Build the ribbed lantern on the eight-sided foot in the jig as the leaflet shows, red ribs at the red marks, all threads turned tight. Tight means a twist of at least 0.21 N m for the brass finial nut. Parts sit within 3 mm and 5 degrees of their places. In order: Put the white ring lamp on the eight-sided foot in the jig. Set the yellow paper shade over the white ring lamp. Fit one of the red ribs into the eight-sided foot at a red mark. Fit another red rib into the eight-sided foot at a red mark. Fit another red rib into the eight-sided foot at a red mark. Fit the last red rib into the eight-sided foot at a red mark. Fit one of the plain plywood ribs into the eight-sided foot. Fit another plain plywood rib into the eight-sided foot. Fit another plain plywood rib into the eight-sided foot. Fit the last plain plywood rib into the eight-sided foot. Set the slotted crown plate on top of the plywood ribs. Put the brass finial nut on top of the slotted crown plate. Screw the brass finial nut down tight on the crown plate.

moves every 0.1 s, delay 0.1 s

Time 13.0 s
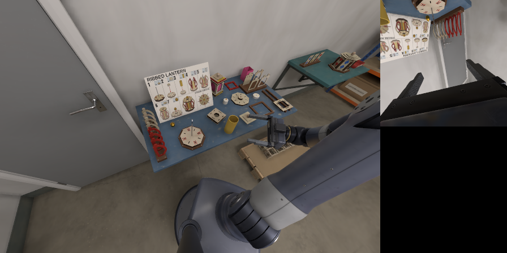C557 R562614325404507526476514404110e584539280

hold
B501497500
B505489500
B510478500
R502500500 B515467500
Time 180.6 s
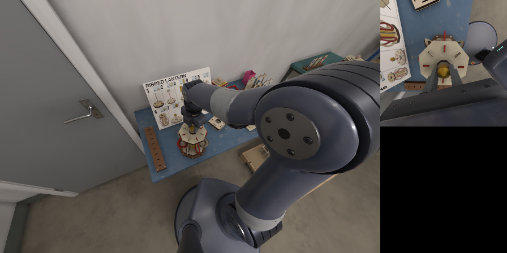C557 R503632335500600500565500424029e534527271

hold
R500500499500509500500
R500500499500519500500
R500500499500523500500
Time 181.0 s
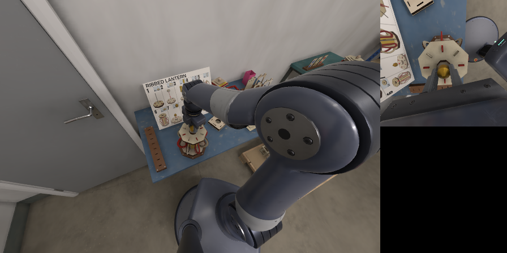C557 R503632335500600500556500417029e534527271

R501500500500523500500
R501500500500522500500
R500500500500522500500
R500500499500523499500
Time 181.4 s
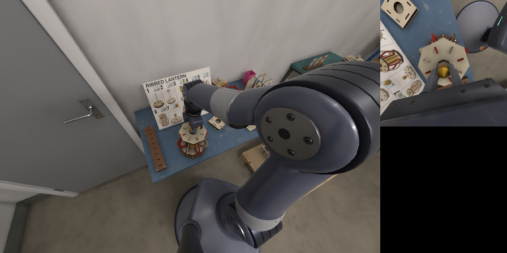C557 R503632335500600500526500403029e534527271

R500500499500523500500
R500500499500523500500
R501500500500521500500
R502500500500514500500
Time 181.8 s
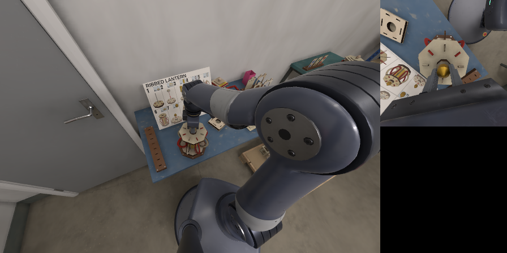C557 R502632335500600500493500400029e534527271

R502500499
hold
hold
R501500499499509500500
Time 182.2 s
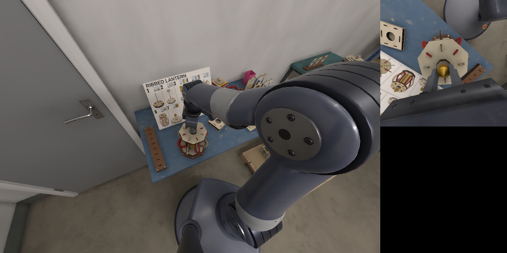C557 R503632335500600500481500402029e534527271

R501500499499518500500
R501500499500521500500
R501500499500521499500
R501500499500521499500
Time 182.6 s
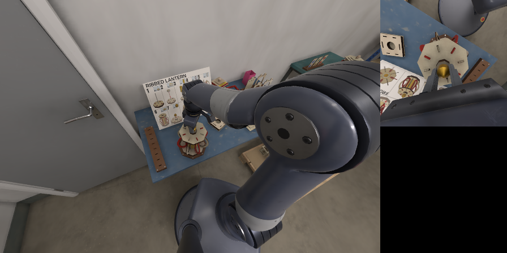C557 R503632335500600500462500408029e534527271

R501500499500522500500
R501500499501522500500
R501500499500520500500
R501500499500513500500
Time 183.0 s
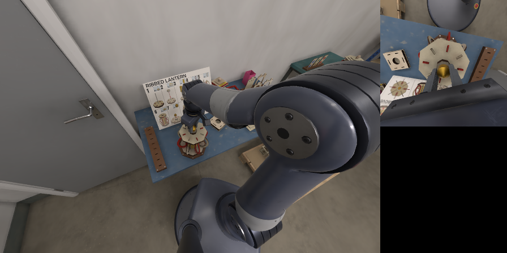C557 R503632335500600500436500424029e534527271

R501500499
hold
hold
R501500499500501500517
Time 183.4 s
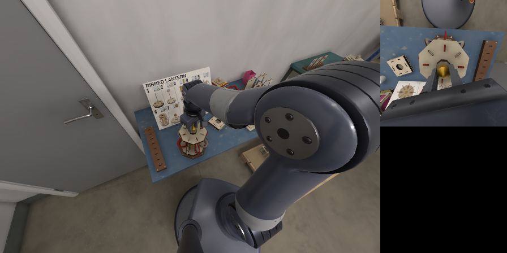C557 R503632335500600500428500431029e534527271

hold
hold
hold
hold
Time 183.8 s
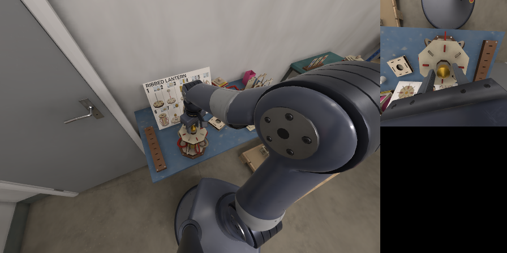C557 R503632335501600500427500431046e534527271

hold
R501493500
R501482500
R503469495502500501500
R506457487506500503500
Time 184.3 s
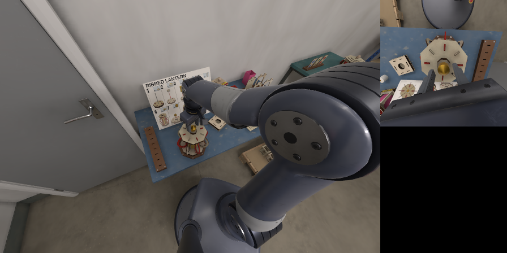C557 R503627334500600500427500431046e535527269

R512456475512500506500
R518466464518500509500
R519478463518500509500
R514485471514500507500
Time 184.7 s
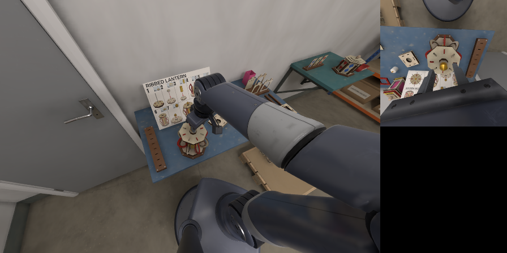C557 R508611323490597521427507432046e547523245

R508492484508500504500
R504497494
R501500499500500500500
hold
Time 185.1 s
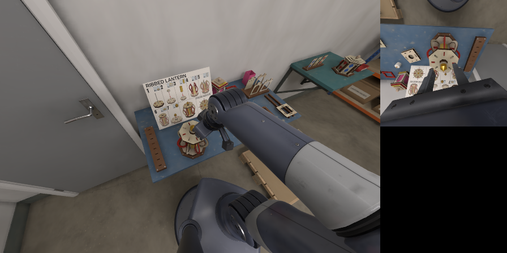C557 R511608317485594531426510433046e556526227

hold
hold
hold
hold
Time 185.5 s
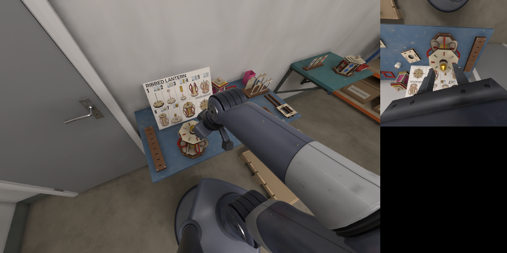C557 R511608317485594530426510433046e556526227

hold
hold
hold
